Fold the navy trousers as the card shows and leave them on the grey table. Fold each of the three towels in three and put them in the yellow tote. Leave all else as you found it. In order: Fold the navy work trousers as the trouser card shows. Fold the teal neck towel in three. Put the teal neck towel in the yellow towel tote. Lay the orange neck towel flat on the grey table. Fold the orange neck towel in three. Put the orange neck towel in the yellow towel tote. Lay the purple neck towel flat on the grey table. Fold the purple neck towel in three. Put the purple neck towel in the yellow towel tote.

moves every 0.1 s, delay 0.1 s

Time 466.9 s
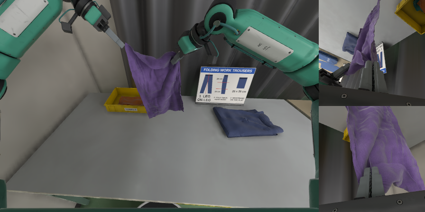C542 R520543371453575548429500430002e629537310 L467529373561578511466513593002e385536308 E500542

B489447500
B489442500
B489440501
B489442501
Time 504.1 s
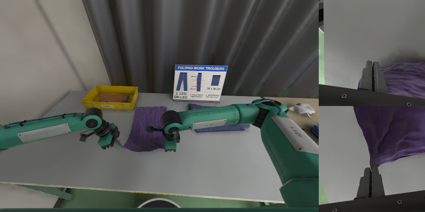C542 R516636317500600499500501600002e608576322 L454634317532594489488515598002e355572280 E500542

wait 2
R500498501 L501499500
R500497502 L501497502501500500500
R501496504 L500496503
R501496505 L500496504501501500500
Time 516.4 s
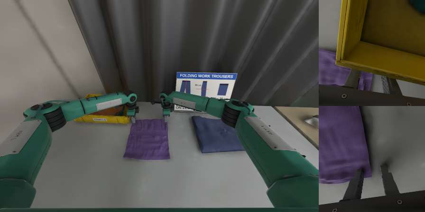C542 R516656384500600495499505600033e586583328 L457656382500600495499505600034e395578318 E500542

R500502498
R500503499
hold
hold
R500503498499499500497 L500503499500500500495
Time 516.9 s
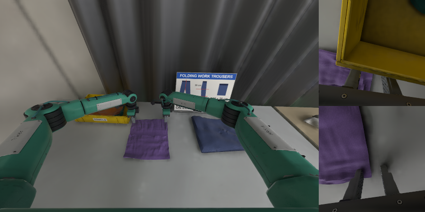C542 R516656385500600496499504600033e586583328 L456656382500600495499505600034e395579319 E500542

hold
L500503498499500500500
hold
R500503498499500500496 L500503498499500500496
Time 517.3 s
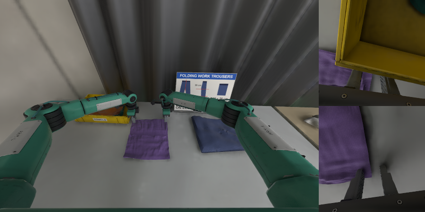C542 R516656385500600496499504600030e586583328 L456656382500600496499504600030e395578319 E500542

hold
R500502498499500500495 L500504497499500500495
hold
R500503497 L500503497
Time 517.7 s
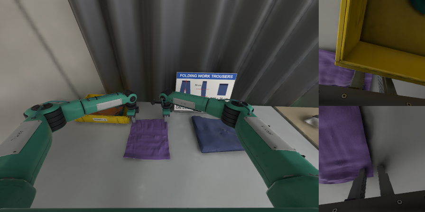C542 R516656384500600495499505600022e586583328 L456656382500600496499504600022e395578319 E500542

hold
R500503497499500500495 L500503498499500500495
hold
R501503498500500500496 L500504499500500500496
hold
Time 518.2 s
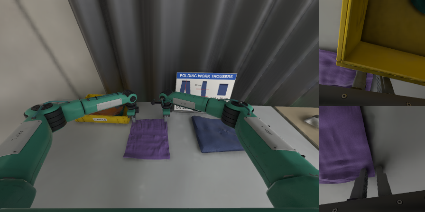C542 R516656384500600495499505600013e586583328 L457656382500600495499505600014e395579319 E500542

R500503499500500500496 L500503499500500500496
hold
L500504498
hold
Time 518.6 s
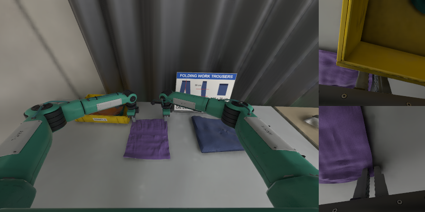C542 R516656384500600495499505600010e586583328 L456656382500600495499505600011e395579319 E500542

R501503498500500500497 L500503498500500500496
L500503498500500500504
hold
hold
L500504497500500501490
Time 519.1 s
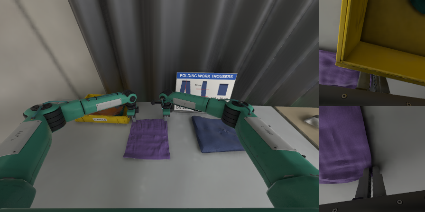C542 R516656384500600495499505600005e586583328 L457656382500600495499505600007e395578318 E500542

hold
L500503497499500500500
hold
hold
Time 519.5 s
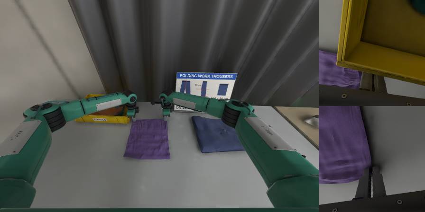C542 R516656384500600496499504600005e586583328 L456656382500600495499505600001e395578318 E500542

hold
L501504497
hold
hold
R501504497
L500503497
R501503497
hold
hold
L501504498
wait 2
R501504498 L500503497
hold
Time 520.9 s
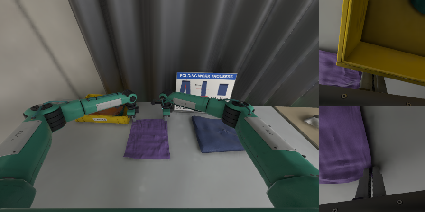C542 R516656384500600496499504600005e586583328 L457656382500600495499505600001e395579318 E500542

hold
R501503497 L501504498
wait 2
L500503498
R501504498
hold
R501503498
hold
L501504498
hold
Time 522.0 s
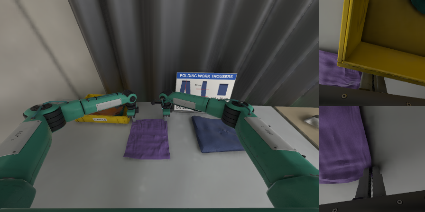C542 R516656384500600495499505600005e586583328 L457656382500600495499505600001e395579318 E500542

hold
L500503498
R501504498
hold
R501503498
L501504498
hold
hold
L500503498
R501504498
hold
R501503498
L501504498
hold
hold
L500503498
R501504498
hold
R501503498
hold
L501504498
hold
L501503498
R501504498
hold
R501503498
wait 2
R501501498499500500507 L500502498500500500511
R501499497499500500524 L500500498500500500527
R501497497501500500500 L501497497
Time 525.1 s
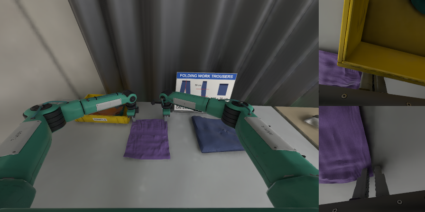C542 R516656383500600494499506600029e586583328 L456656381500600495499505600022e394579318 E500542

R501495496 L501495495501500500500
R501494494502500500500 L500494494503500500500
R501495493502499500500 L500495491503500500500
R501498492502500500500 L500498490502501500500
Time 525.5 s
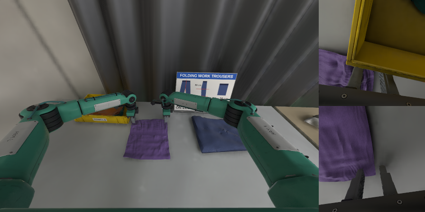C542 R516654382500600497498503600029e589582327 L456655379500600498499502600028e392578317 E500542

R500501492502500500500 L501501492502501500500
R500503494 L501504494
R501504497 L501506496
R501503499 L500507497
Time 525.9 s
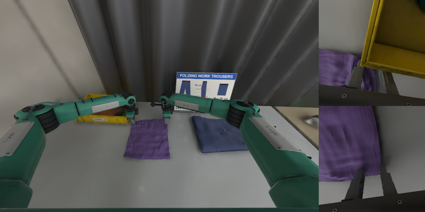C542 R516655380500600499498501600029e591582327 L457655377500600500500500600028e390578316 E500542

hold
hold
hold
hold
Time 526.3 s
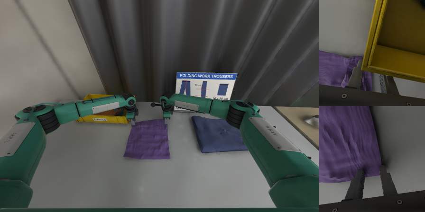C542 R516656380500600499499501600028e591582327 L457656377500600499500501600028e390578316 E500542

hold
R500500499
R500501499 L501501500
R500502499 L501502500
R500503499
L501503500
hold
hold
R500504499
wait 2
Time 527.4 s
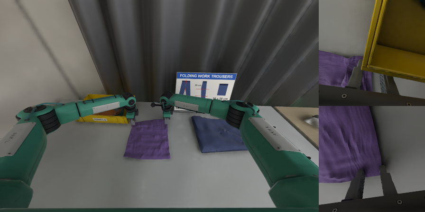C542 R516656380500600499499501600028e590583327 L456656377500600499500501600028e390579316 E500542

R500504499500500500497 L501503500501499500497
L501503500500499500500
R500503499500500500494 L501503500500500500496
L501503501500500499500
R501503498500500500497 L500502501500500499497
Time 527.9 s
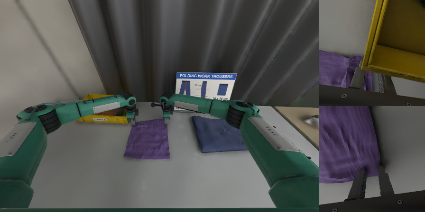C542 R516656380500600500499500600022e590583327 L457656377500600498499502600022e391579317 E500542

L500502501499500500500
R501503499500500500496 L500502501500500500496
hold
R501504499500500500496 L500502501501500500497
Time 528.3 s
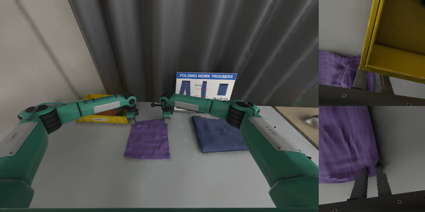C542 R516656380500600500499500600016e591583327 L457656377500600497499503600016e391579317 E500542

L500503502
R501503499500500499496 L500503502500500500496
hold
R500504499500499500497 L500503502501500500497
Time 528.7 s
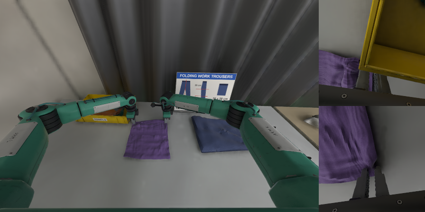C542 R516656380500600501499499600011e590583328 L457656377500600496499504600010e392579317 E500542

hold
R501504499500500500497 L500502501
R501503499
R501503499499500500495 L500503501501500500495
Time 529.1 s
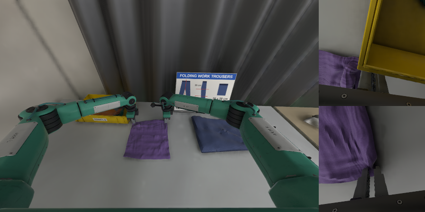C542 R516656380500600501499499600009e591583327 L457656378500600497500503600004e392579317 E500542

L500503502
hold
hold
R501504499 L500502501
hold
L500503501
hold
hold
R501503499
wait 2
L500502501
L500502501503499500500
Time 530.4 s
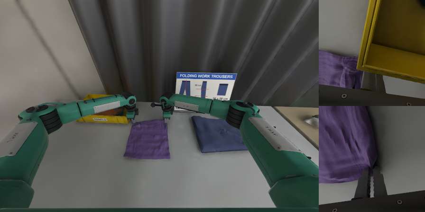C542 R516656380500600500499500600007e591583327 L457656378500600497500503600000e392579317 E500542

L500501501504499500500
L500501502503499500500
L500501504
L500501506
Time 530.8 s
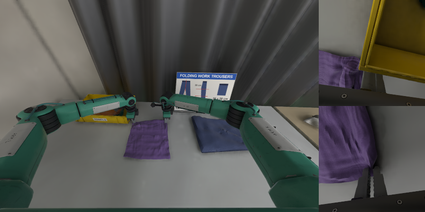C542 R516656380500600500499500600007e591583327 L457656378500600500498500600000e391579316 E500542

L500501507
L500501507
L500501507
L500501508
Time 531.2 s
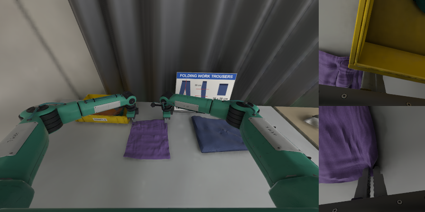C542 R516656380500600500499500600007e591583327 L457656381500600500498500600000e392579317 E500542

L500502507
L500501506
hold
L500501503
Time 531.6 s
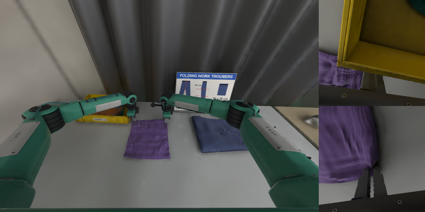C542 R516656380500600500499500600007e591583327 L457656383500600500498500600000e394579318 E500542

hold
hold
L500498501
L500495500501500500516
L500492500
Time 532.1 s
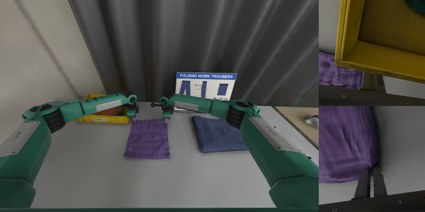C542 R516656380500600500499500600007e591582327 L457656383500600501498499600000e394579318 E500542

L500490499500501501528
L500492495
L500495491
L500499488
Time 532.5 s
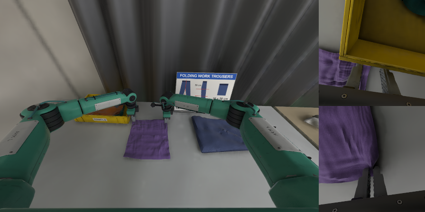C542 R516656380500600500499500600007e591582327 L457653382499600501499499600032e392578317 E500542

L501500489
L501502491
L500503495
L500503497
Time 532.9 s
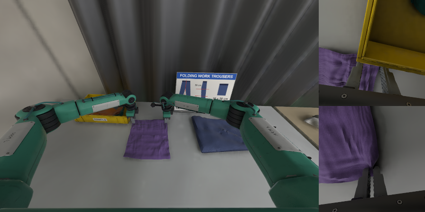C542 R516656380500600500499500600007e591583327 L457653378499600501499499600032e390578316 E500542

hold
hold
hold
L501500499500500499500
L501502498499500499500
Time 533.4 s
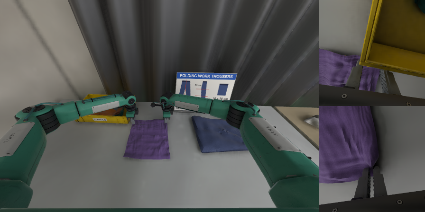C542 R516656380500600500499500600007e591582327 L457654378500600501499499600032e390579316 E500542

L500503497
L501503498
hold
hold
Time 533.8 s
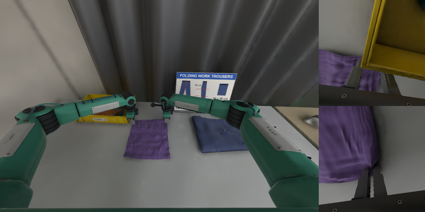C542 R516656380500600500499500600007e591582327 L457655377500600500499500600032e390579316 E500542

hold
L500500499
L500502499
L500504499
L501504499
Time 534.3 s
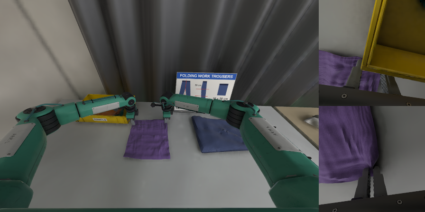C542 R516656380500600500499500600007e591582327 L457656377500600500499500600032e390580316 E500542

L501505499
hold
hold
L501504499
L501504499500500500496
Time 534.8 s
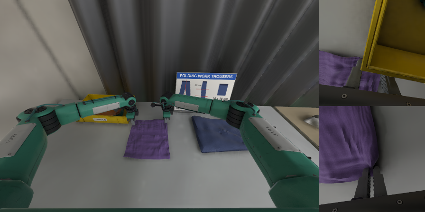C542 R516656380500600500499500600007e591583327 L457656377500600500499500600032e390580316 E500542

hold
L500503499
hold
L501504499500500500496
hold
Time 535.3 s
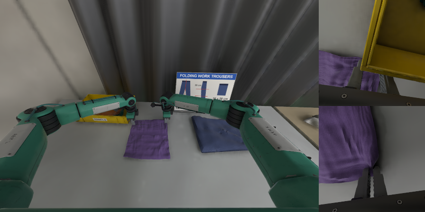C542 R516656380500600500499500600007e591583327 L457656377500600500499500600025e390580316 E500542

hold
L501503499
L500503499500500499496
hold
L500504498
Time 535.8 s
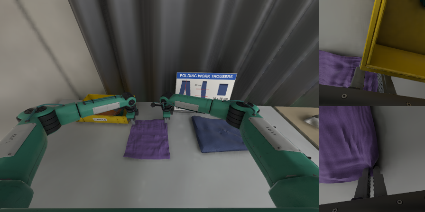C542 R516656380500600500499500600007e591583327 L457656377501600500499500600022e390580316 E500542

hold
L500504499500500500496
hold
hold
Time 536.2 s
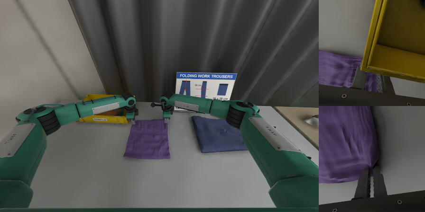C542 R516656380500600500499500600007e591583327 L457656377501600500499500600019e390580316 E500542

hold
L500504499500500501495
hold
hold
L500503499
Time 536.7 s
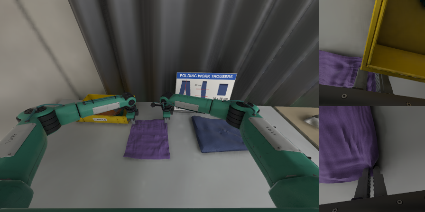C542 R516656380500600500499500600007e591583327 L457656377500600500499500600014e390580316 E500542

L500503499500500500496
hold
L500504499
hold
L500504499500500500497
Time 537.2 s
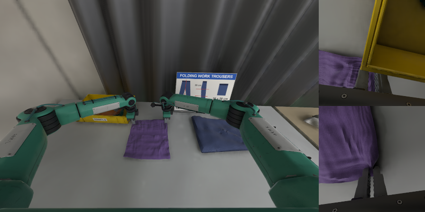C542 R516656380500600500499500600007e591583327 L457656378500600500499500600011e390580316 E500542

hold
hold
hold
L500503498499500500497
hold
